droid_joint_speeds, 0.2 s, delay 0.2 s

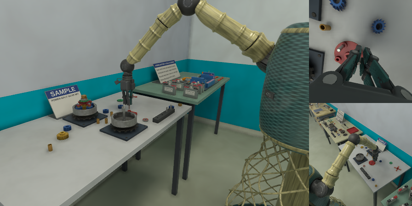R joints 125 12 -10 84 2 -40 15, 833 -437 70, 0 -1 -100, -53 -85 0, 8. Torso joints 634. Base. Camera 715 767 483, -4 -94 -33, -100 3 3

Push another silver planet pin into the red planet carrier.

[0.00, 0.00, 0.00, 0.01, 0.00, 0.01, 0.00, 1.00, 0.000, 0.000, 0.000, 0.00]
